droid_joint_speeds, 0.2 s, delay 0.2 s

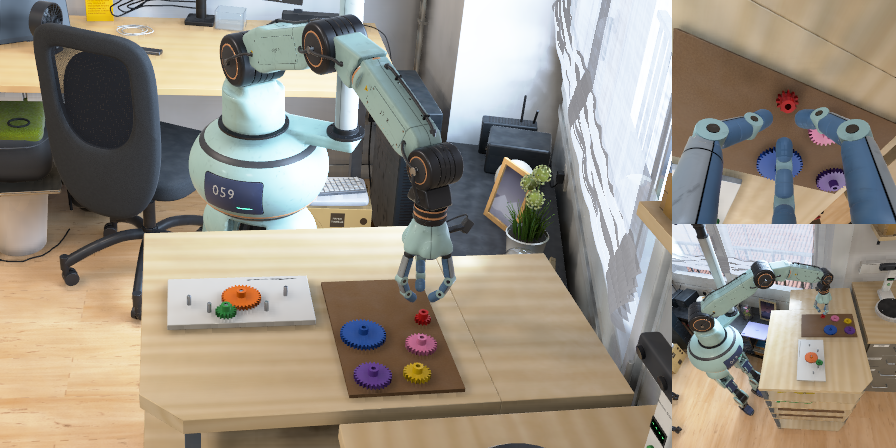R joints -51 59 53 -4 63 31, 434 528 73, 3 2 -100, 93 36 4, 27, tips 0 -21 147, 18 11 146, -19 11 147. Torso joints 321. Base. Camera 1882 794 1042, -83 -25 -50, -32 94 6

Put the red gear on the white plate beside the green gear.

[-0.01, 0.03, -0.01, 0.00, -0.02, 0.01, 0.81, 0.000, 0.000, 0.000, 0.000, 0.000, 0.000, 0.000, 0.000, 0.000, 0.000, 0.000, 0.000, 0.00]
